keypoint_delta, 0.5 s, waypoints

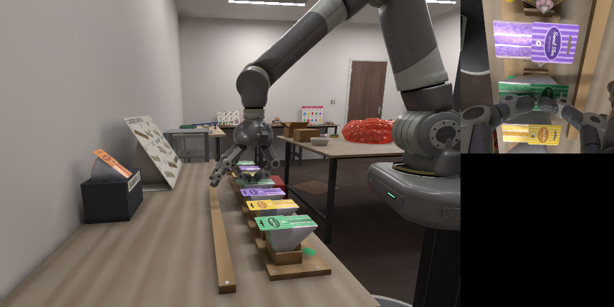R 63 204 646, -2 100 0, -99 -2 -13, 4, tips 0 -16 159, 30 114 165, 0 11 160, -30 114 165. Base. Camera 1071, 0 19 98, 100 1 0

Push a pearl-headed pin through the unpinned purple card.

R499490510510500502492500500t500497499i500511491m500507499r500509493
